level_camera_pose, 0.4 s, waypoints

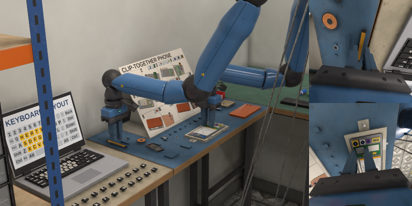R 198 681 1676, 0 100 0, 78 0 -63, 22. L -164 667 1531, 0 100 0, -63 0 -78, 17. Base. Camera 706, -1 33 94, 100 3 0
R549670669500600500578500437022 L459667633500600500437500422017 B500500500

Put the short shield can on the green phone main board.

R550669669
